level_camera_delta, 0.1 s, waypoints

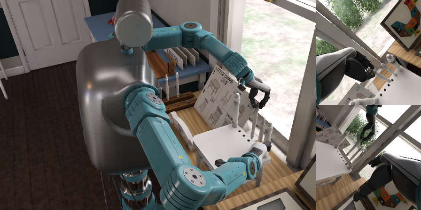R 296 854 794, 27 91 33, 57 -42 70, 96, tips 15 -12 123, 21 106 124, 4 106 125. L 350 793 1044, 0 100 0, -99 0 -14, 7, tips 15 -35 124, 24 -56 126, 6 -57 125. Base. Camera 1216, -4 59 81, 100 7 0

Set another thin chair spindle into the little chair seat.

R500500500501500501500 L505503500500499499493t503482494i498511496m500506498 B500501500
